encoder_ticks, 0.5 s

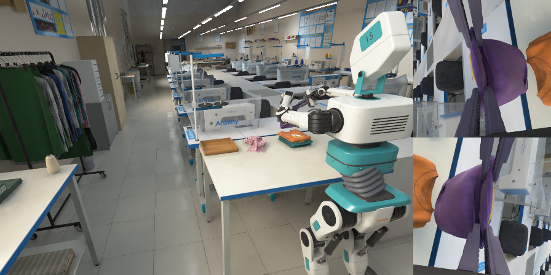R joints 90 17 -87 47 -102 40 -67, 814 -110 266, 74 29 -61, 62 6 78, 9. L joints 78 3 -57 44 -133 47 -59, 804 0 263, 75 -34 -56, -61 -6 -79, 8. Torso joints 354. Base. Camera -817 884 743, 92 -14 -37, -17 -98 -5
3076,2246,1055,2584,884,2507,1283,9,2936,2082,1395,2552,535,2588,1376,8,354,0,0,2048

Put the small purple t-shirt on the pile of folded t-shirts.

3041,2259,1041,2608,864,2484,1310,4,2897,2090,1380,2567,525,2570,1393,5,354,0,0,2048
